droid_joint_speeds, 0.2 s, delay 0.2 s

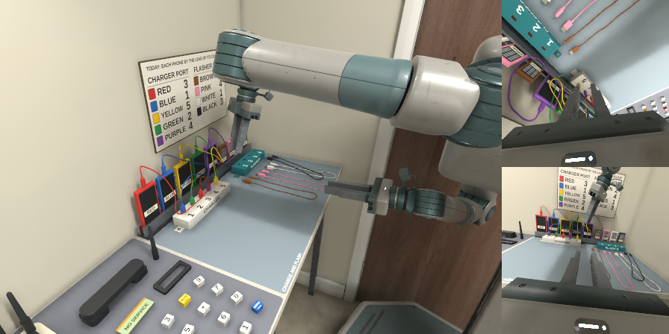R joints -4 5 -78 123 -73 -67 -124, 371 133 113, 96 27 -10, 28 -96 1, 26. L joints 100 27 -110 83 -90 87 -43, 698 230 175, 5 27 -96, -99 15 0, 27. Torso joints 726. Base. Camera 7 815 569, 64 -61 -46, -69 -72 -1

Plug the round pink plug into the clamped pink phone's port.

[0.00, 0.00, 0.00, 0.00, 0.00, 0.00, 0.00, 0.80, -0.03, -0.22, -0.02, 0.19, -0.34, -0.24, -0.58, 0.79, 0.000, 0.000, 0.000, 0.00]
